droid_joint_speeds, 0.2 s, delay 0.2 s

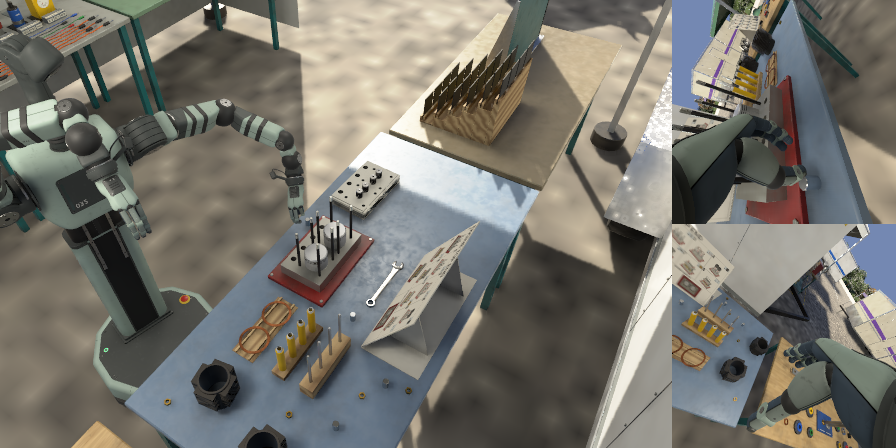R joints 157 0 65 77 73 -35 -14, 474 8 556, 0 0 -100, 100 0 0, 81, tips 13 -10 103, 18 89 104, 3 90 105, -11 90 102. L joints 137 108 28 75 48 -26 -162, 334 554 63, 17 10 -98, -71 70 -5, 31, tips 13 -18 105, 20 -61 105, 5 -61 105, -9 -34 56. Torso joints 799. Base. Camera 1397 -194 1428, -51 44 -74, 67 74 -1

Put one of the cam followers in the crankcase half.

[0.00, 0.02, 0.01, 0.03, 0.00, 0.02, 0.02, 0.00, 0.000, 0.000, 0.000, 0.000, 0.000, 0.000, 0.000, 0.000, 0.000, 0.000, 0.000, 0.000, 0.00, -0.43, -0.68, -0.35, -0.70, -0.56, 0.36, 0.62, 0.000, 0.000, 0.000, 0.000, 0.000, 0.000, 0.000, 0.000, 0.000, 0.000, 0.000, 0.000, 0.005, 0.000, 0.000, 0.00]
